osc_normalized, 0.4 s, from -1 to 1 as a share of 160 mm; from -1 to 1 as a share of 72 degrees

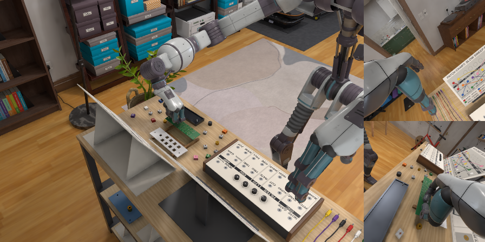R 695 -228 43, 0 0 -100, -11 99 0, 0, tips 24 43 133, 28 68 136, 9 56 79. L 771 488 482, 0 0 -100, -100 0 0, 119, tips 22 14 152, 30 -130 154, 6 -130 154. Base. Camera 1186 668 936, -38 -65 -66, -86 52 -1

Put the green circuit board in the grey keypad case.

[-0.154, -0.399, 0.060, 0.030, -0.012, 0.012, 1.00, 0.000, 0.000, 0.000, 0.000, 0.000, 0.000, 0.000, 0.000, 0.000, 0.000, 0.000, 0.000, 0.000, 0.000, 0.000, -1.00, 0.000, 0.000, 0.000, 0.000, 0.000, 0.000, 0.000, 0.000, 0.000, 0.000, 0.000, 0.000]
